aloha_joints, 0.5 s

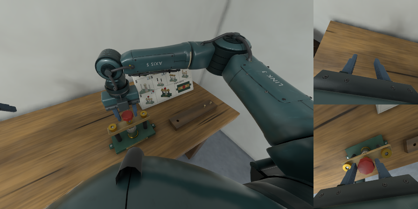R joints 98 7 -93 96 -82 87 -102, 384 54 168, 0 0 -100, 19 -98 0, 53. L joints 127 95 -119 114 -112 71 42, 450 497 206, 55 19 -81, 34 -94 1, 50. Torso joints 369. Base. Head -11 46. Camera 108 -15 498, 68 -13 -72, -18 -98 0
[2.224, 1.656, -2.083, 1.988, -1.961, 1.235, 0.732, 0.46, 1.713, 0.119, -1.621, 1.674, -1.434, 1.523, -1.785, 0.48, 0.369, 0.000, 0.000, 0.000, -0.184, 0.805]

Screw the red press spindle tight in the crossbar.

[2.224, 1.655, -2.082, 1.988, -1.961, 1.236, 0.732, 0.46, 1.695, 0.119, -1.600, 1.674, -1.449, 1.543, -2.618, 0.48, 0.369, 0.000, 0.000, 0.000, -0.183, 0.804]
